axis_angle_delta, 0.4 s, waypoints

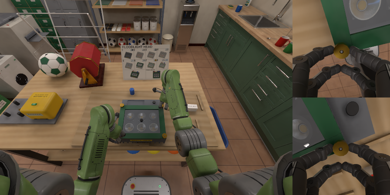R 555 -120 122, 0 0 -100, 92 -40 0, 23, tips 18 -20 147, 18 19 147, -18 8 143, -18 -6 143. L 338 170 122, 0 0 -100, -28 -96 0, 23, tips 18 19 147, 18 -19 147, -18 -7 143, -18 7 143. Base. Head 0 52. Camera 107 0 779, 62 0 -78, 0 -100 0

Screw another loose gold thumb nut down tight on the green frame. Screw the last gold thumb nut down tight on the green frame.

right position: 0.0 0.0 -0.1; rotation: 0.00 0.07 -1.00 1.3; gripper: 2.9; thumb: 0.0 -0.4 0.0; index: 0.0 0.3 0.0; middle: 0.0 0.4 0.0; ring: 0.0 -0.4 0.0
left position: 0.0 0.0 -0.1; rotation: -0.01 0.06 -1.00 1.0; gripper: 2.9; thumb: 0.0 0.3 -0.1; index: 0.0 -0.4 0.0; middle: 0.0 -0.2 0.0; ring: 0.0 0.2 0.0
base: 0.0 0.0 0.0
